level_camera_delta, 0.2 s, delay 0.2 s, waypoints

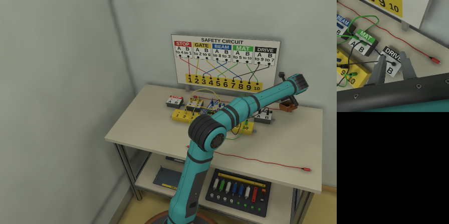R 447 981 1158, -24 78 58, 92 0 38, 28. Base. Camera 1150, -9 66 75, 99 14 0

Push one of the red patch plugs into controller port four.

R553501531464437471500 B500500500
